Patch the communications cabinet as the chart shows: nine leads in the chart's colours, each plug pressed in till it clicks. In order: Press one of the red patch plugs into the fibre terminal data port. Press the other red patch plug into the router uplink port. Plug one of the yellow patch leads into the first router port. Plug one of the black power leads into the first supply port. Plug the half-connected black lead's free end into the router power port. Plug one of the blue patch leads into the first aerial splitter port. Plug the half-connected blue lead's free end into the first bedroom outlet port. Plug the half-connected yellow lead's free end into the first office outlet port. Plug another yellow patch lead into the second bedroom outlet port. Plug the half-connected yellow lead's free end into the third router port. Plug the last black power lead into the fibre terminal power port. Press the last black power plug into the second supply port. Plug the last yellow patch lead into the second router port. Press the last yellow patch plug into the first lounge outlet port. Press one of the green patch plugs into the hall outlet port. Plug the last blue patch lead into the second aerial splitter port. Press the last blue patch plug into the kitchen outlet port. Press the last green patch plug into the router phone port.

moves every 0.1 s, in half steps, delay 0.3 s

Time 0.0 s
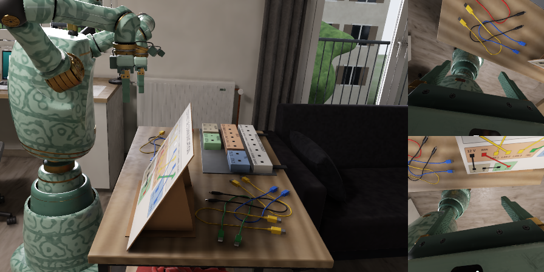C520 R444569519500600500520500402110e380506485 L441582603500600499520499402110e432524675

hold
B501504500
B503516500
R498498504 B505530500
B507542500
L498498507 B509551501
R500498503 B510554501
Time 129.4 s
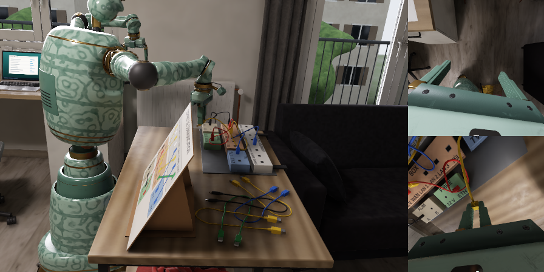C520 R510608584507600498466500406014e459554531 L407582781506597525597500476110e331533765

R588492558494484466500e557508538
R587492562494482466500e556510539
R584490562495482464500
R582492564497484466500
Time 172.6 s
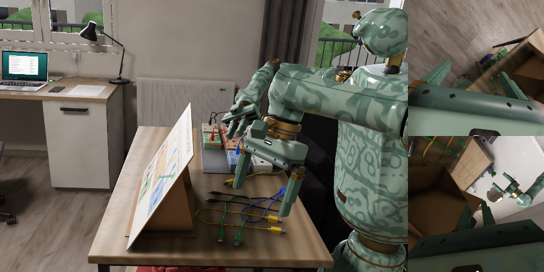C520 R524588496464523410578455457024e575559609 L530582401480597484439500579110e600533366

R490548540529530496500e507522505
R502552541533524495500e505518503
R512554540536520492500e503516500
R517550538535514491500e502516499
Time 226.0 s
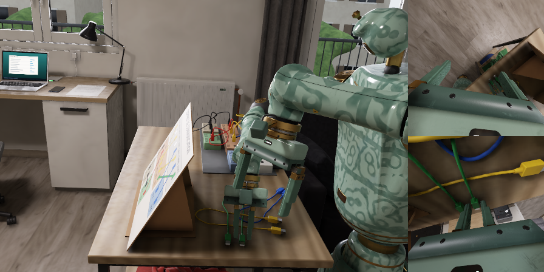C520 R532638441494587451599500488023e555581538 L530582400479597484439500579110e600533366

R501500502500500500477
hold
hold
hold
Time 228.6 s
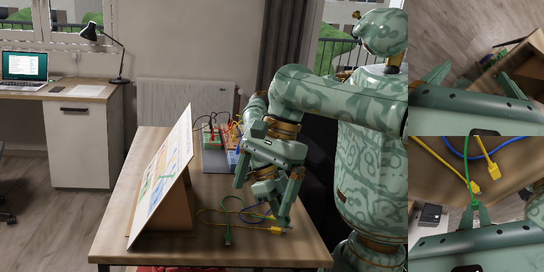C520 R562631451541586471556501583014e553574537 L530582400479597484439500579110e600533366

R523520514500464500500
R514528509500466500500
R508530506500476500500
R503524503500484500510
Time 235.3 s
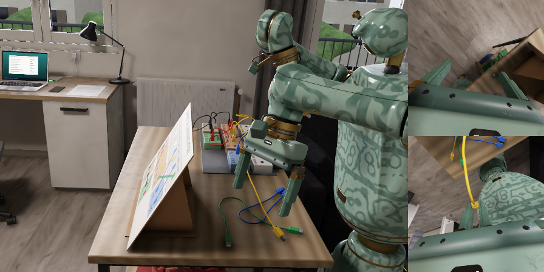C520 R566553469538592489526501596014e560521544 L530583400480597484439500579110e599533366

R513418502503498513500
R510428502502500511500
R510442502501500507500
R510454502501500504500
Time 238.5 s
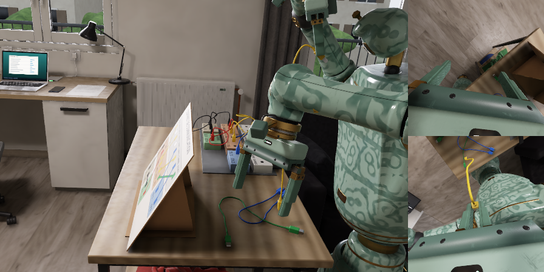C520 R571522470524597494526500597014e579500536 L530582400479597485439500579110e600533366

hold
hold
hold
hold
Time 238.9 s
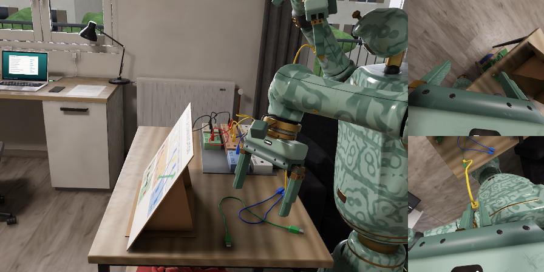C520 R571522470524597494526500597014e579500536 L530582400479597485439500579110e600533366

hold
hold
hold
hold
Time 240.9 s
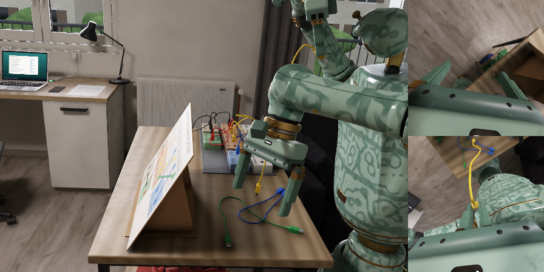C520 R571522470524597494526500597014e579500536 L530582400479597485439500579110e600533366

hold
hold
hold
hold
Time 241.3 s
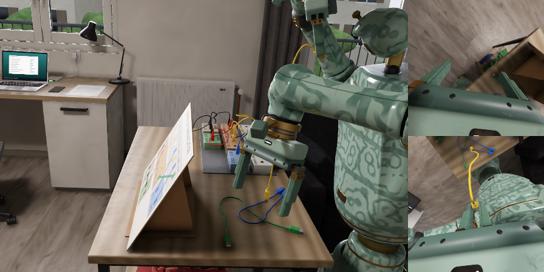C520 R571522470524597494526500597014e579500536 L530582400479597485439500579110e600533366

hold
hold
hold
hold
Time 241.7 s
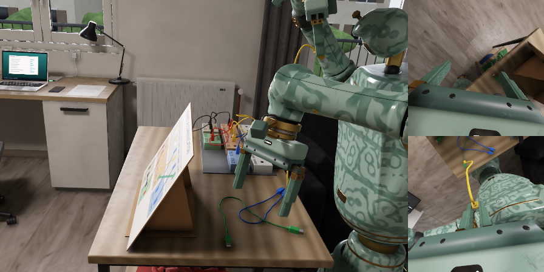C520 R571522470524597494526500597014e579500536 L530582400479597485439500579110e600533366

hold
hold
hold
hold
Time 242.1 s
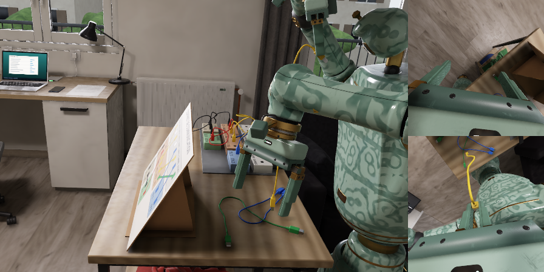C520 R571522470524597494526500597014e579500536 L530582400479597485439500579110e600533366

hold
hold
hold
hold
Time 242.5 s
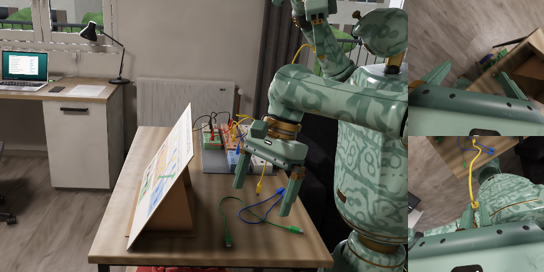C520 R571522470524597494526500597014e579500536 L530582400479597485439500579110e600533366

hold
hold
hold
hold
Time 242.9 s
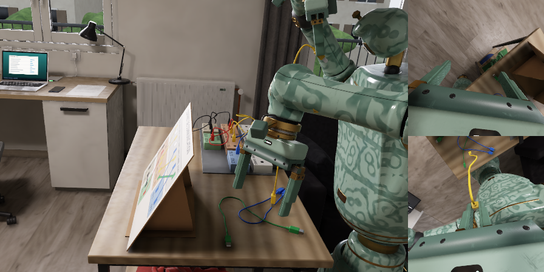C520 R571522470524597494526500597014e579500536 L530582400479597485439500579110e600533366

hold
R485498513500508503500
R464498526501516504500
R445500540502522506500
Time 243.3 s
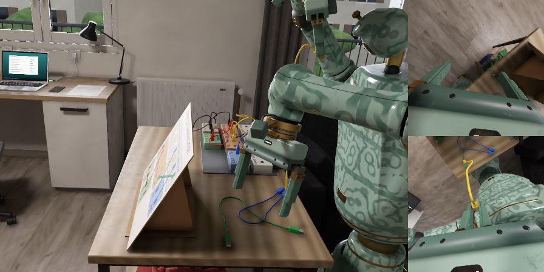C520 R571522470524597494526500597014e579500536 L530582400479597485439500579110e600533366

R435502547504530510500
R432502549505534512500
R430502551506534510500
R429502552508534509500
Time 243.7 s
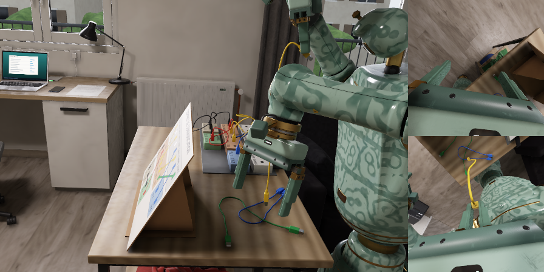C520 R559522478518598491542501591014e577500542 L530583400479597485439500579110e600533365

R429502552508536509500
R429502552508536509500
R430502553508534509500
R430504553508534509500
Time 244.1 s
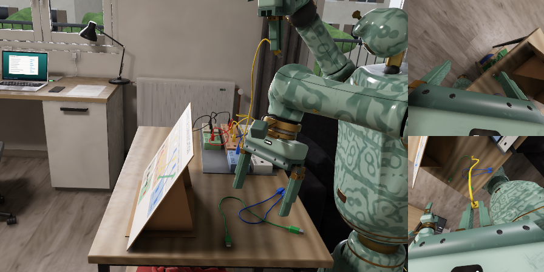C520 R543523490509599493565500576014e577500547 L530582400479597485439500579110e600533365

R433508554509534508500
R437518555511536506500
R444530557511536506500
R454544559511534506500
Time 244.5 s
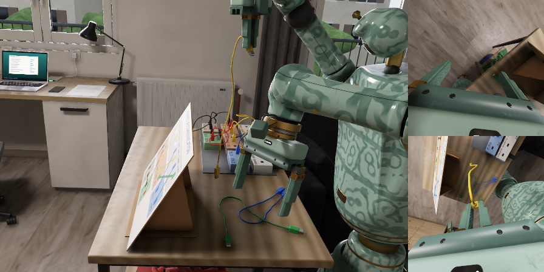C520 R528524502502600497583500556014e575501547 L531582400479597484439500579110e600533365

R466554559512534505500
R479562555511536504500
R488568550511536504500
R494570551511534504500
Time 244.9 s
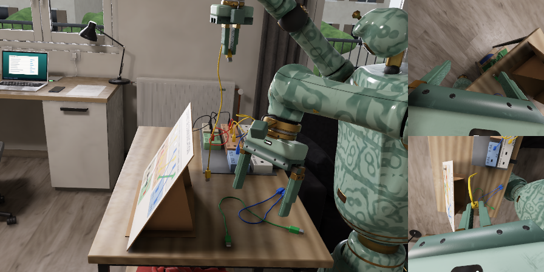C520 R517534515498600506595500532014e571505554 L530582401479597485439500579110e600533365

R495566552511534501500
R498566555510536499500e484534546
R500564558510536499500e487534546
R503560564511536498500e493530543
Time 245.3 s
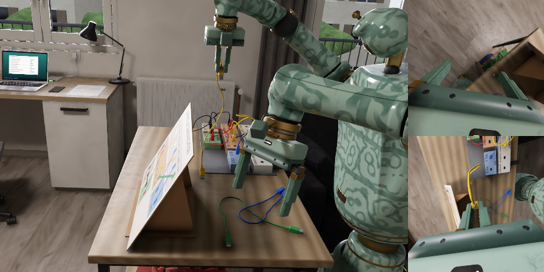C520 R515549526499599514600500505014e568511566 L530582401479597485439500579110e600533365

R506554567511534498500
R507552568511534498500
R509548571510534496500
R512544574512536495500
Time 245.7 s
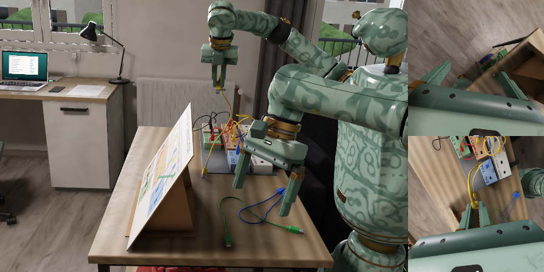C520 R515562538504598521598500481014e566517574 L530582401479597485439500579110e600533365

R513538576512536495500
R513534576510534494500
R515536578510534494500
R518538578510534494500
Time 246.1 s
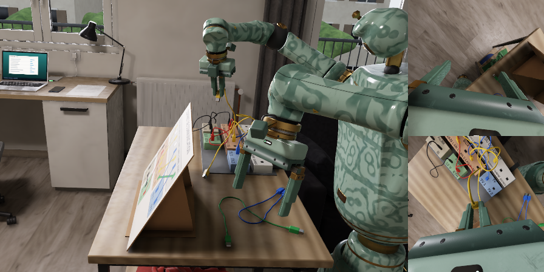C520 R517573557514595527588500452014e567523586 L530582401479597485439500579110e600533365

R521538575508534493500
R522538574506536492500
R524538572508536491500
R525538571508534491500
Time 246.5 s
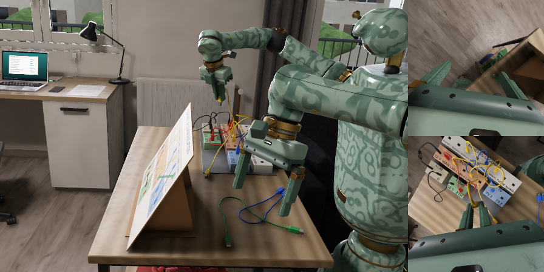C520 R521582574526592528572500431014e570527593 L530582401479597485439500579110e600533365

R529540570508534491500
R534540566506534492500
R537540563505534490500
R540544561504536489500
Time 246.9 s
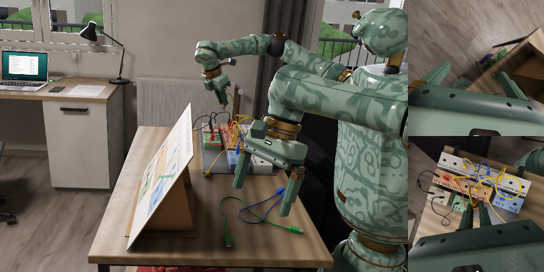C520 R526591590540589523550500413014e573533600 L530582400479597485439500579110e600533365

R539550556504536489500
R533560543504534489500
R522568528502532490500
R512570514502526493500
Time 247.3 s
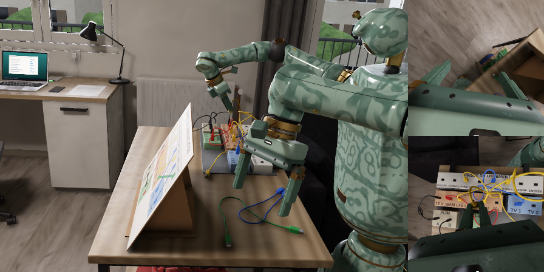C520 R535601604552585513525500403014e577540607 L530582401479597485439500579110e600533365

R505564503502518496500
R503552500500510497500
R502538499500506500500
R502520499
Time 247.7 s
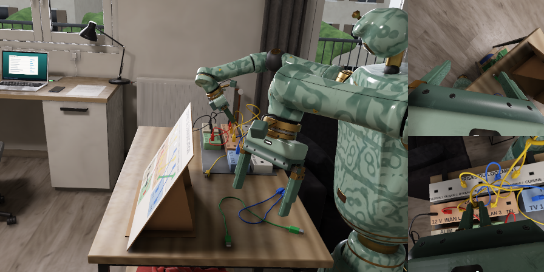C520 R538616608559581503505500400014e575550608 L530582401479597485439500579110e600533365

hold
hold
R500498500
hold
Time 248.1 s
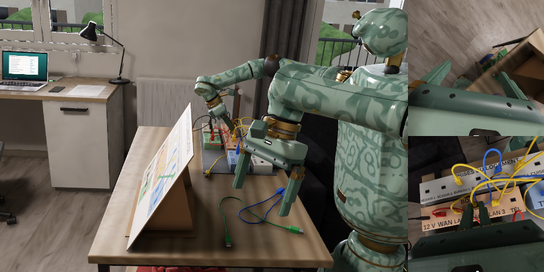C520 R538622607559581502502500400014e574553608 L530582401479597484439500579110e600533366

hold
hold
R501508502502498499500
R501514504
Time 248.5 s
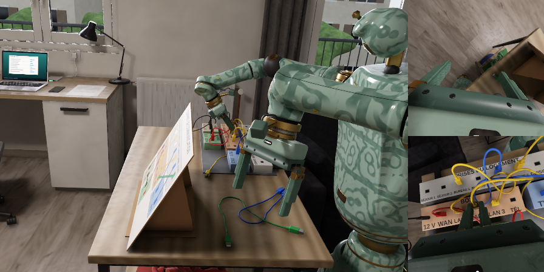C520 R538622607559581502502500400014e574553608 L530582401479597484439500579110e600533366

R500512503502498499500
R500508500
R502508499
R502510499
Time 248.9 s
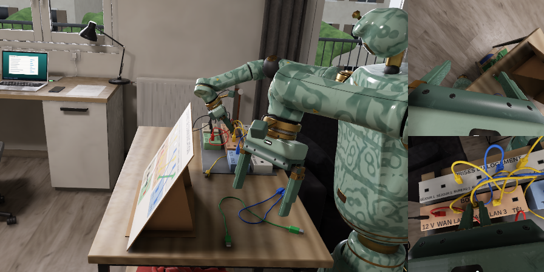C520 R538624608560580503504501400014e573554607 L530582401480597484439500579110e600533366

R501510502
R503510500
R503510500
hold
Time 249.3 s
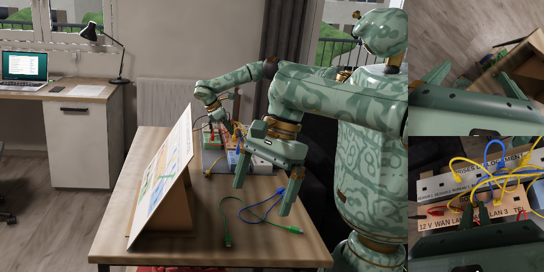C520 R538626608560580503504501400014e573555607 L531582401479597484439500579110e600533366

hold
R503512500
R504520502
R506522500
R506520500
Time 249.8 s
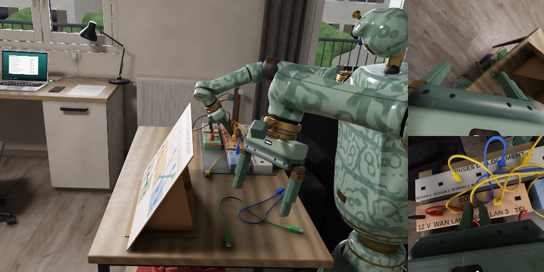C520 R538627608560580504504502400014e573556606 L531582400479597485439500579110e600533366

hold
hold
R504512502
R503506500
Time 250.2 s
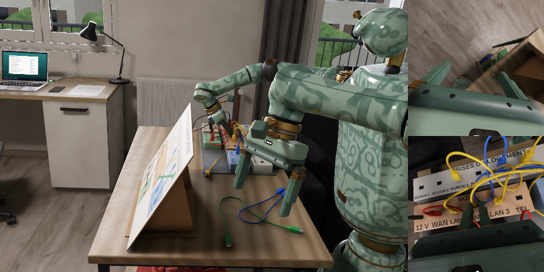C520 R538628608560580504504502400014e572557606 L531582400479597485439500579110e600533366

R501500502
R500496500
R500494500
hold
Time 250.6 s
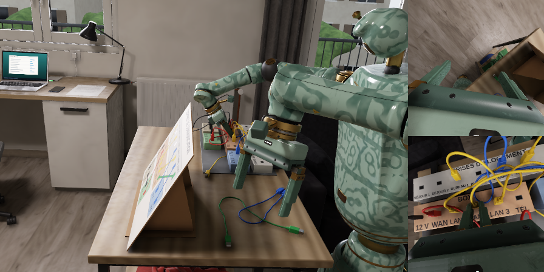C520 R538628608560580504504502400014e572557606 L531583400479597485439500579110e599533366

hold
R500496500
R500498500500500500510
R500500500
hold
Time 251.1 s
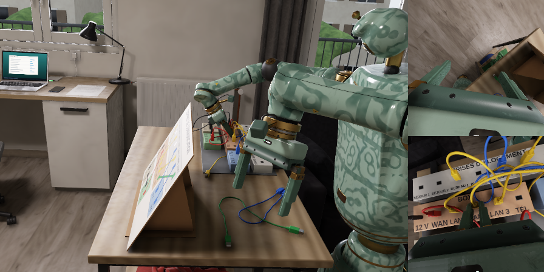C520 R538628608560580503504501400014e573557606 L530582401479597484439500579110e600533365

hold
R500496500
R492478499
R480456499
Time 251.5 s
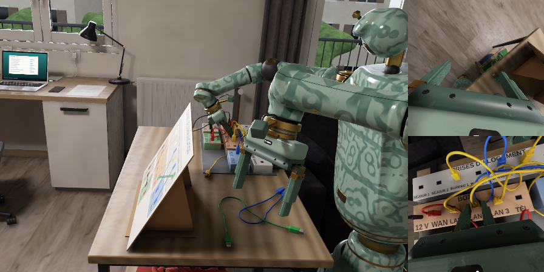C520 R538628608560580503504501400024e572557606 L530582401479597484439500579110e600533366

R477434499
R477420499501498502508
R482422500501490510500
R487428501499482520508e531456523
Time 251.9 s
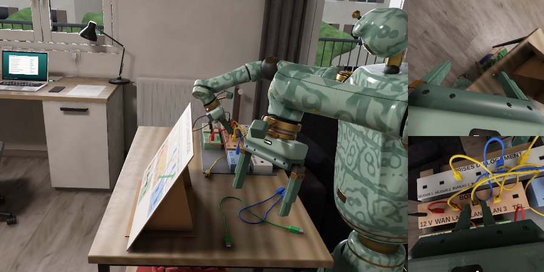C520 R535622608560580503504501400024e570552604 L530582401479597484439500579110e600533366

R491440492497478527500e542466535
R489452481495476528508e541478528
R484472466496476525500
R482488455493478525507
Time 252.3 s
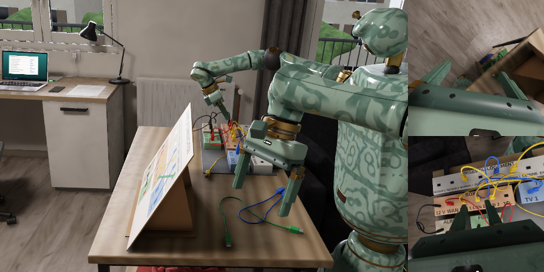C520 R531605607550586508513502401039e576543608 L530583401480597484439500579110e599534366

R482500449491478526500
R484510448491478526500
R485514447490478525500
R485516447487478525500
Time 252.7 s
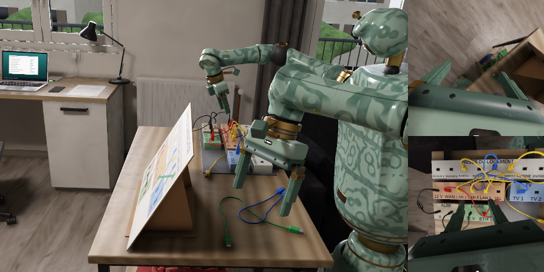C520 R527600599530595511531501405054e581542612 L530582400480597485439500579110e600533365

R485516447484476524500
R485516447484476524500
R485516447486478523500
R485516444483478523500
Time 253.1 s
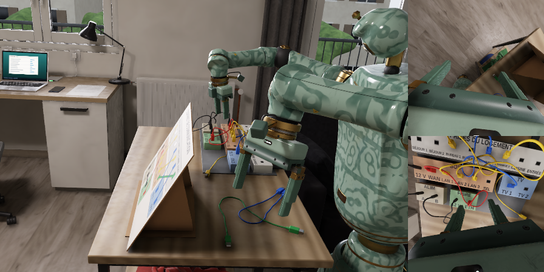C520 R523603587509599507547501412054e584546615 L530582400480597485439500579110e600533366

R485516444482478521500
R485516444480476520500
R485516444480476520500
R487514442479478521500
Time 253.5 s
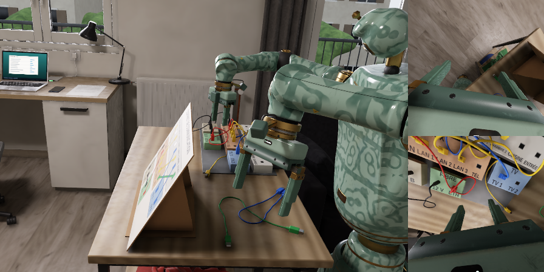C520 R519607575491599495562501421054e586551617 L530582400479597485439500579110e600533366

R488514444477478520500
R488514444476476518500
R488514444478476517500
R490514443476478515500
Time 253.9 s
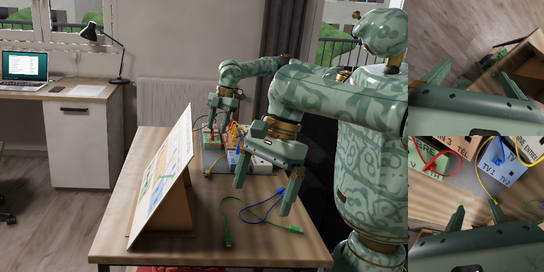C520 R516610562479595478575501434054e586555618 L530582401479597485439500579110e600533366

R490514443475478514500
R490518443475476514500
R491522447472476514500
R492526451472476511500
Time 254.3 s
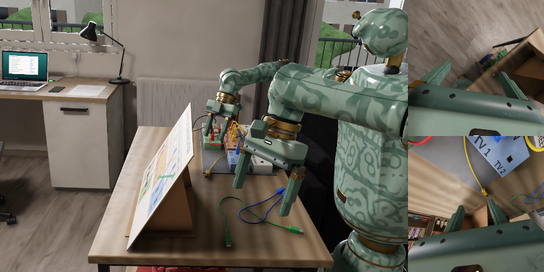C520 R514613549474587458585500448054e585560617 L530582401479597485439500579110e600533365

R494534457474478510500
R495542464474480510500
R497544479480484507500
R499538490488490505500
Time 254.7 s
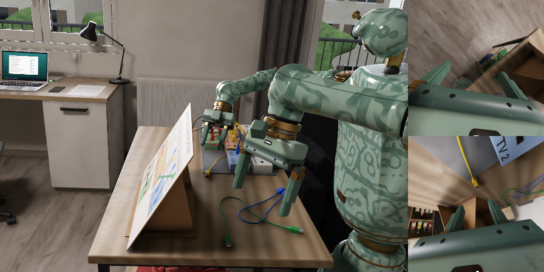C520 R512618537476574437593500465054e582568614 L531582401479597484439500579110e600533365

R502522496494496502500
hold
hold
R500500500
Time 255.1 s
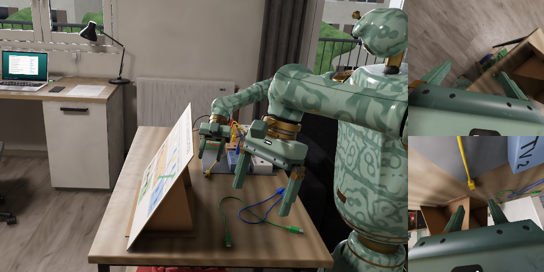C520 R511626533480565427597500474054e582575612 L530582401479597484439500579110e600533365

R500504500500500500469
R500518497e496502495
R499532496
R497536497
